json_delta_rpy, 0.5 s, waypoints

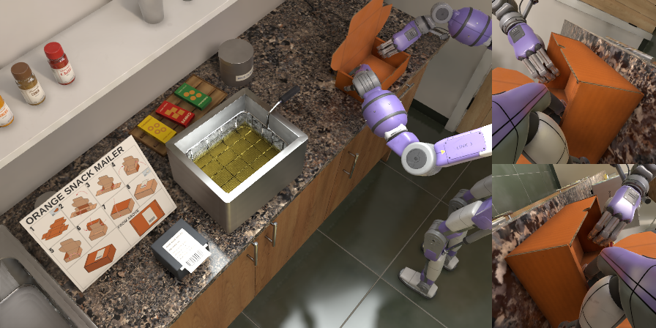R 574 -111 961, 60 4 -80, -2 100 3, 32, tips 15 23 125, 21 70 125, 4 70 125, -13 71 122. L 570 113 961, 60 -3 -80, 0 100 -3, 32, tips 15 -23 124, 21 -71 125, 4 -71 125, -13 -71 122. Base. Camera 24 1225 2234, 38 -40 -83, -73 -68 -1

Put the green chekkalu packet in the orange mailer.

{"right": {"position": {"x": -19.3, "y": -13.2, "z": 71.1}, "rotation": {"roll": 1.9, "pitch": 13.8, "yaw": -4.3}, "grip": 0.69, "thumb": {"thumb_x": -0.1, "thumb_y": -18.8, "thumb_z": 0.0}, "index": {"index_x": 0.0, "index_y": 19.6, "index_z": 0.0}, "middle": {"middle_x": 0.5, "middle_y": 19.3, "middle_z": 0.1}, "ring": {"ring_x": 0.0, "ring_y": 18.4, "ring_z": 0.1}}, "left": {"position": {"x": -19.1, "y": 13.4, "z": 70.8}, "rotation": {"roll": -2.4, "pitch": 14.1, "yaw": 4.1}, "grip": 0.70, "thumb": {"thumb_x": -0.2, "thumb_y": 19.6, "thumb_z": 0.0}, "index": {"index_x": 0.0, "index_y": -19.7, "index_z": 0.1}, "middle": {"middle_x": -0.1, "middle_y": -19.8, "middle_z": 0.1}, "ring": {"ring_x": 0.0, "ring_y": -18.4, "ring_z": 0.0}}, "base": {"forward": 0.1, "left": 0.0, "turn_left": 0.0}}
